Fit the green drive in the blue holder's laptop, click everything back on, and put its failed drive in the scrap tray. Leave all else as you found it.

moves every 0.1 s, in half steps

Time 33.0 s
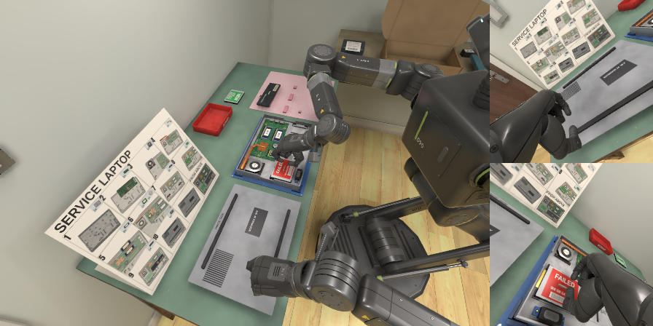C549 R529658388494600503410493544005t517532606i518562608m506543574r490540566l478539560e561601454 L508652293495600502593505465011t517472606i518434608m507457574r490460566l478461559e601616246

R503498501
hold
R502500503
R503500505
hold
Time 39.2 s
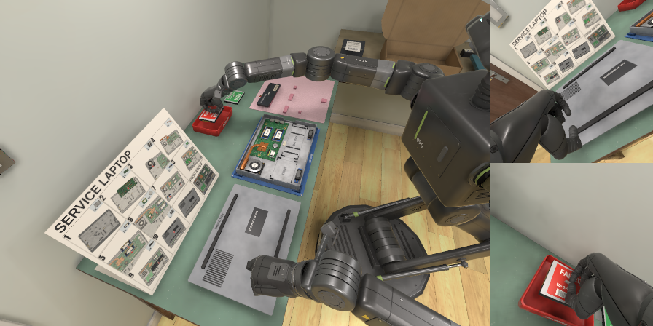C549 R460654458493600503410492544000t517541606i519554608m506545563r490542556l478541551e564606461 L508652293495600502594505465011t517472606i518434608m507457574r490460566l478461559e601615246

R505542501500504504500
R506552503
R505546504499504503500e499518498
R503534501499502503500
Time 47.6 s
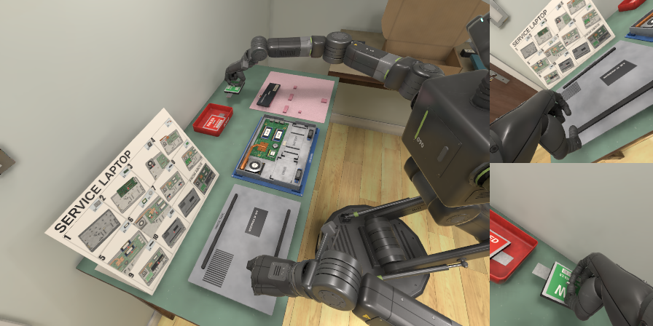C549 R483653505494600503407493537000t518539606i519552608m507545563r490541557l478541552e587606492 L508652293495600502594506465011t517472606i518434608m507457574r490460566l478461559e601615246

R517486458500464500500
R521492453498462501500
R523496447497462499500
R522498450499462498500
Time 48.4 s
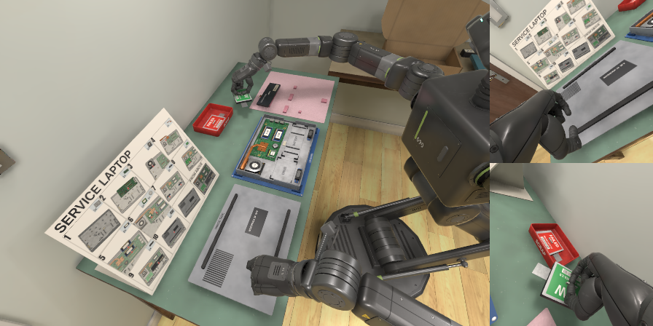C549 R491652484493600499402493482000t518539606i519552608m507545563r490543556l478542551e595608498 L508652293495600502593505465011t517472606i518434608m507457574r490460566l478461559e601615246

R521496448500462500500e498498501
R521498448499462498500
R523496447499462498500
R523496447498462501500
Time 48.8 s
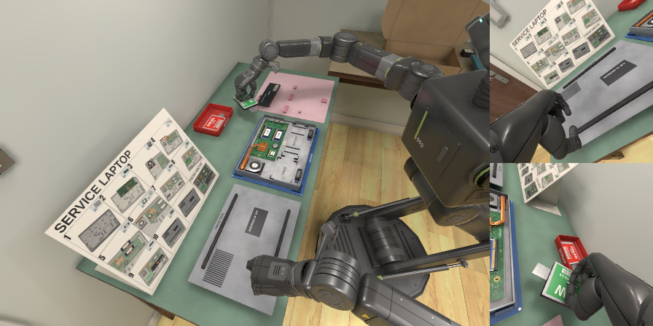C549 R495652473494600497411494456000t518539606i519552608m507545563r490543556l478542551e595608498 L508652293495600502593505465011t517472606i518434608m507457574r490460566l478461559e601616246

R522496450498462501500
R522498450500462500500
R521498448499462498500
R521498448499462498500
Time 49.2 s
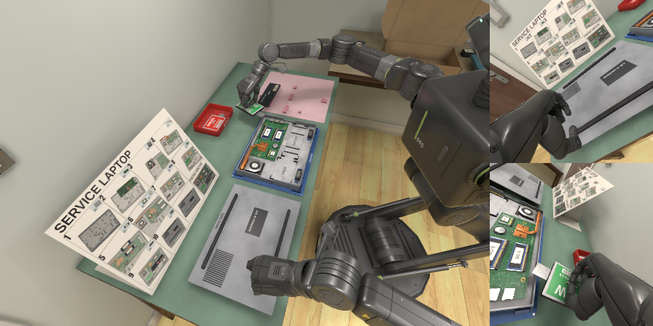C549 R500652462496600495426494433000t518539606i519552608m507545563r490543556l478542551e594610497 L508652293495600502593505465011t517472606i518434608m507457574r490460566l478461559e601616246

R522496450500462500500
R521496448500462500500
R521496448500462500500e480500486
R521498448499462498500e478502483
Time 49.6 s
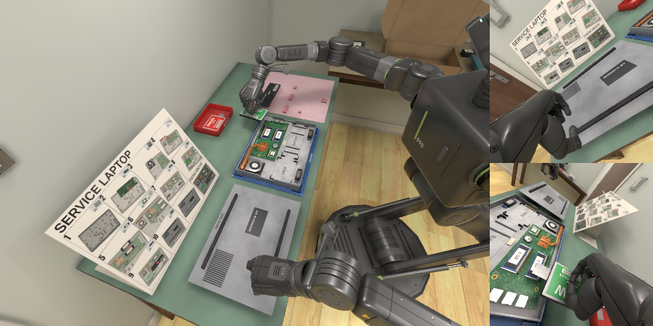C549 R504652452497600495448494415000t518539606i519552608m507545563r490543556l478542551e591611495 L508652293495600502594505465011t517472606i518434608m507457574r490460566l478461559e601616246

R522498450497464499500e479500484
R521498448498464501500
R522498450500462500500
R521496448500462500500
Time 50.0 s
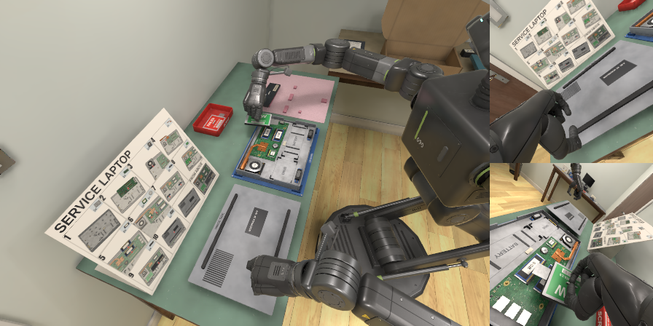C549 R508652441499600493473493404000t518539606i519552608m507545563r490543556l478542551e586611491 L508652293495600502593505465011t517472606i518434608m507457574r490460566l478461559e601616246

R521498448499462498500
R522496450499462498500
R522496450500462500500
R521496448500462500500
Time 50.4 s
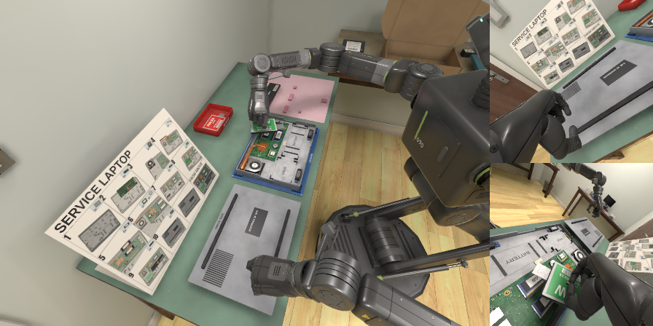C549 R513652430501600493501493400000t518539606i519552608m507545563r490543556l478542551e581612486 L508652293495600502593505465011t517472606i518434608m507457574r490460566l478461559e601615246

R521498448500462500500
R521498448500462500500
R521498448499462498500e469496463
R522496450499464498500
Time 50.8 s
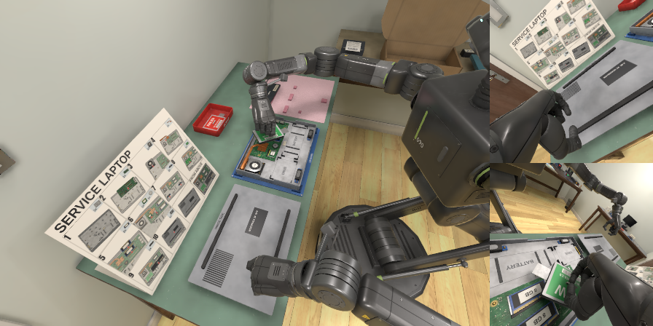C549 R517652419503600494528493404000t518539606i519552608m507545563r490543556l478542551e574613479 L508652293495600502594505465011t517472606i518434608m507457574r490460566l478461559e601616246

R522496450500464500500
R522496450500462500500
R520498451500462500500
R521498448500462500500
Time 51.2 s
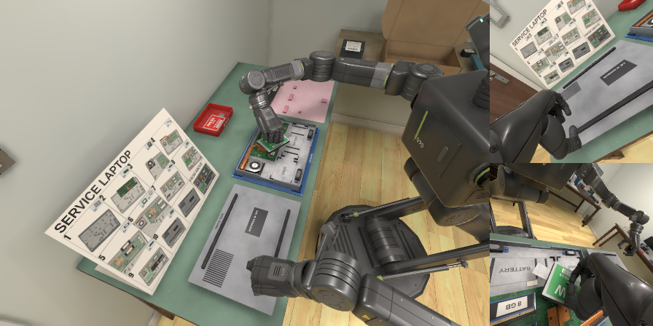C549 R521652409505600495553493416000t518539606i519552608m507545563r490543556l478542551e568613470 L508652293495600502594505465011t517472606i518434608m507457574r490460566l478461559e601615246

R521498448500462500500
R522496450499462498500
R522496450499464498500e477494449
R522498450500462500500e478492446
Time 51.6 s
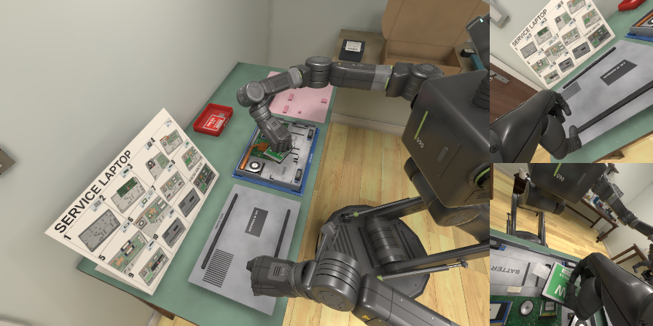C549 R525652398507600496574492434000t518539606i519552608m507545563r490543556l478542551e563613460 L508652293495600502594505465011t517472606i518434608m507457574r490460566l478461559e601616246

R520498451498462501500e479494443
R520500451498464501500
R519512461500472500500
R514524473500478500500
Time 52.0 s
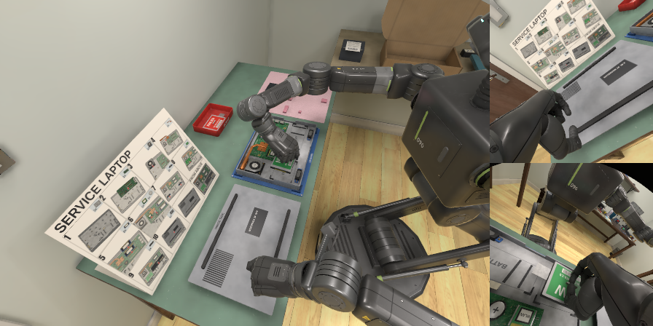C549 R529654388507600498588493453000t518539606i519552608m507545563r490543556l478542551e559612449 L508652293495600502594506465011t517472606i518434608m507457574r490460566l478461559e601615246

R507520489500488500500
R503506498
hold
hold
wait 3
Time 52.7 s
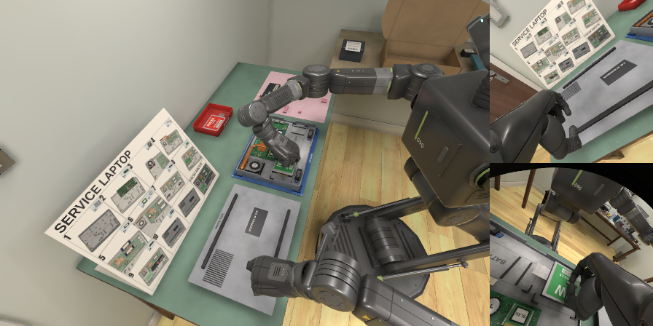C549 R530656387507600498590493456000t518539606i519552608m507545563r490543556l478542551e559614446 L508652293495600502593506465011t517472606i518434608m507457574r490460566l478461559e601615246

R502498503
hold
R502498503
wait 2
R499518503
R499536503501502497500
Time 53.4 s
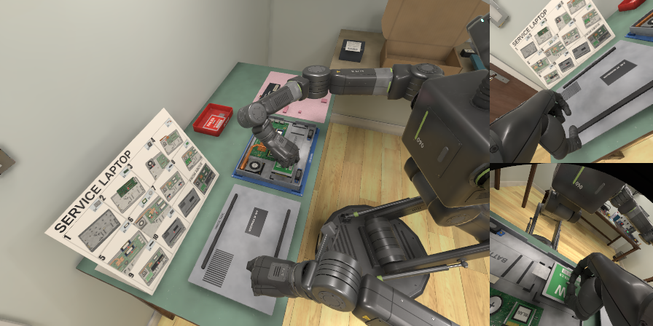C549 R529659388508600498589492456000t518539606i519552608m507545563r490543556l478542551e559615446 L508652293495600502593506465011t517472606i518434608m507457574r490460566l478461559e601615246

R501536502
R501522502
R501518502
R503516501
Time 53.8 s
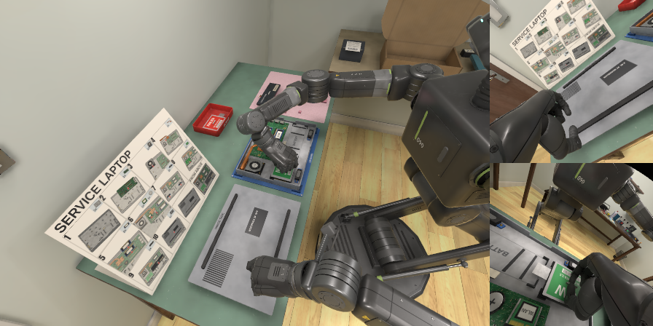C549 R529665388509600498589492455000t518539606i519552608m507545563r490543556l478542551e559618445 L508652293495600502593506465011t517472606i518434608m507457574r490460566l478461559e601615246

Rt504522483
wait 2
R502500503t502512493i503487491
R502498503t499500500i500499500
Rt500499500i500501500
Rt500498500i500502500
Rt501498500i500503500
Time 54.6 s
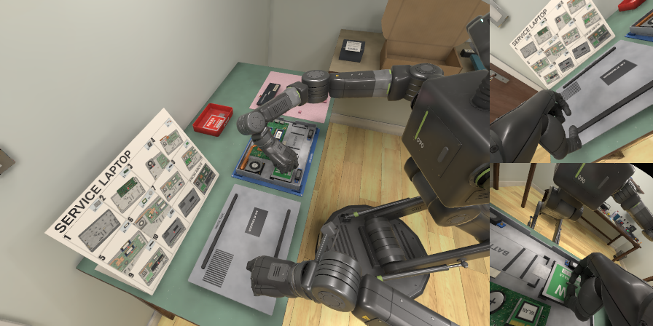C549 R529665388509600498589492455000t517537606i519554608m507545563r490543556l478542551e559619445 L508652293495600502594505465011t517472606i518434608m507457574r490460566l478461559e601615246

Rt500497500i500503500
Rt500492501i499508500m500499504r500498504l500499503
R503494501t500491501m500499506r500499504
R501468502m500500506r500498507l501498506e497480499
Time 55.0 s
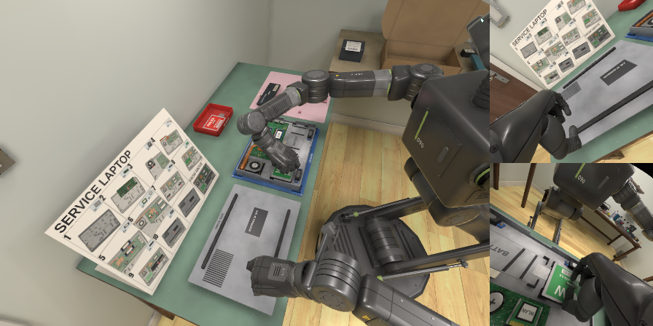C549 R529664388509600498589492455008t518529607i518561608m507544568r490542559l478541554e559618446 L508652293495600502593506465011t517472606i518434608m507457574r490460566l478461559e601615246

R500444504t500497500m500500506l500499503e498468504
R502438515498508501500t500503500m500500505r500500503l500500503e502470520
R503452529500518500500t500504500r500500502l500500502
R500470539500528500500m499500502r500500502
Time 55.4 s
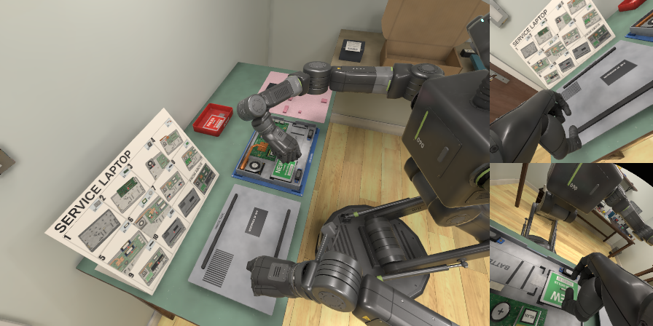C549 R529653391508600498585492448007t518531607i518562608m507544573r490541564l478540558e560613450 L508652293495600502593506465011t517472606i518434608m507457574r490460566l478461559e601615246

R500486544500534500500
R500494548500536500500r500500501l501500501
R501496550500536500500
R500498551500538500500
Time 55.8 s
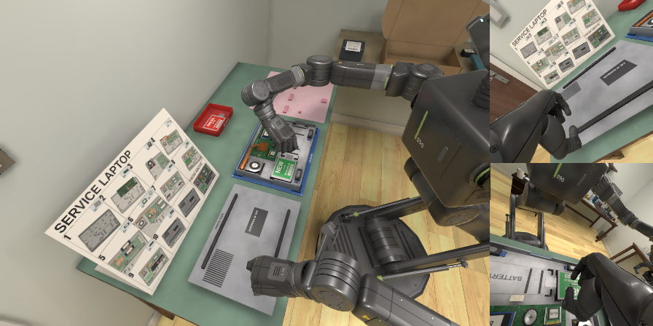C549 R528652401507600496568492427006t518532607i518562608m506544574r490541566l479540559e565613463 L508652293495600502593506465011t517472606i518434608m507457574r490460566l478461559e601615246

R500498551500538500500l500499501e533498562
R500498551500536500500
R501498553501538502500
R501498553501538502500
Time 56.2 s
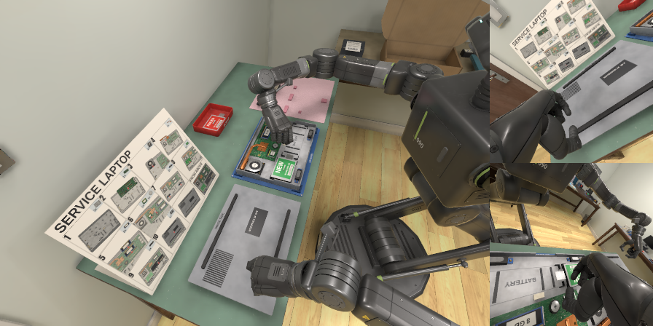C549 R528652412505600494545493411006t518532607i518562608m506544574r490541566l479539560e573613477 L508652293495600502593506465011t517472606i518434608m507457574r490460566l478461559e601616246

R501498550500536500500
R501498550500536500500
R500498551500538500500
R500498551500538500500e546492543
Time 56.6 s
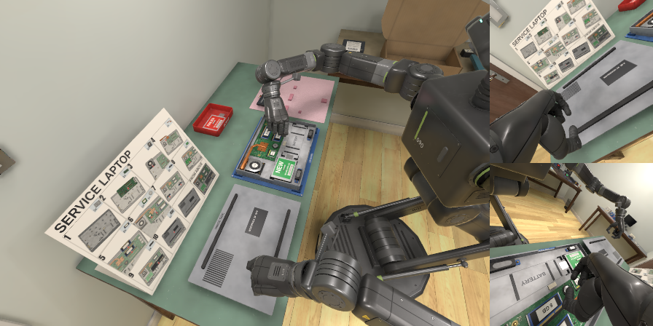C549 R527652423503600493519493402006t518532607i518562608m506544574r490541566l479539560e582614487 L508652293495600502594506465011t517472606i518434608m507457574r490460566l478461559e601616246

R499498549501538502500
R500498548501536502500
R501498550500536500500
R501498550498538501500
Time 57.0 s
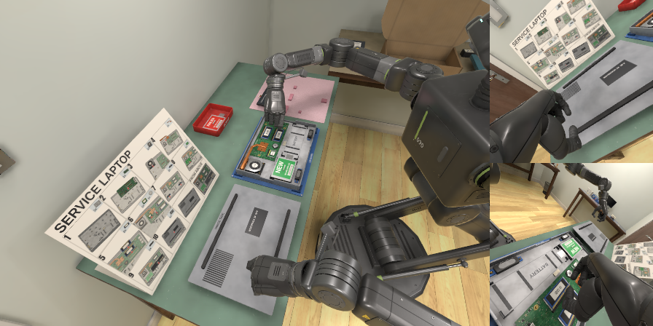C549 R527652433501600493492493401006t518532607i518562608m506544574r490541566l479539560e592612495 L508652293495600502593505465011t517472606i518434608m507457574r490460566l478461559e601616246

R500498551501538502500
R500498548501536502500
R500498548500536500500
R500498548500536500500
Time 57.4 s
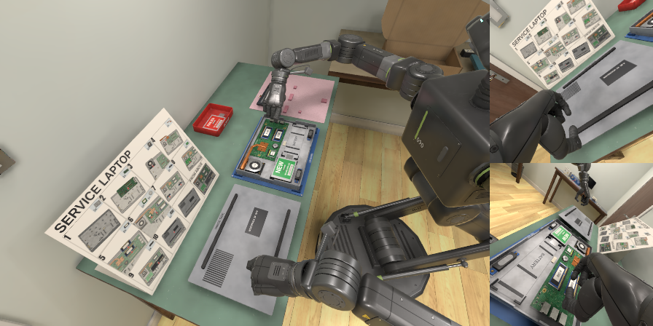C549 R526652444499600493466493406006t518532607i518562608m506544574r490541566l479539560e602612501 L508652293495600502593505465011t517472606i518434608m507457574r490460566l478461559e601616246

R499498549500538500500
R500498548500538500500
R500498548501536502500
R501498550501538502500
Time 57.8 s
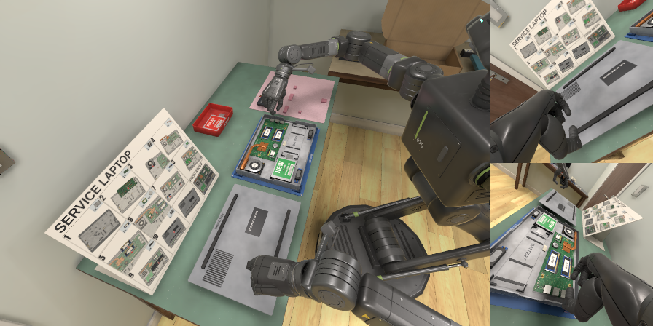C549 R526652454496600494441493419006t518532607i518562608m506544574r490541566l479539560e611610505 L508652293495600502593505465011t517472606i518434608m507457574r490460566l478461559e601616246

R500498548502538499500
R500498548502538499500
R499496549500536500500
R499498549500536500500
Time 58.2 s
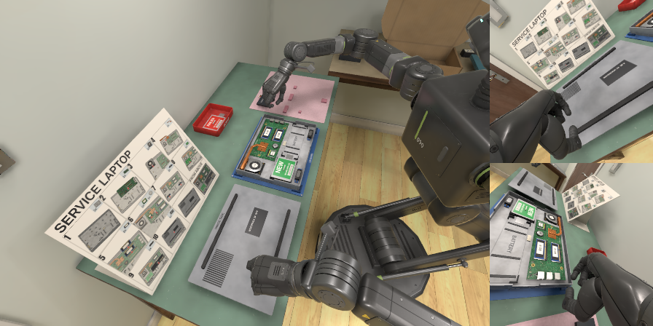C549 R525652465495600495421493439006t518532607i518562608m506544574r490541566l479539560e618609507 L508652293495600502593505465011t517472606i518434608m507457574r490460566l478461559e601616246

R500498548501536502500
R500498548503538501500
R500496548502538499500
R500496548500538500500
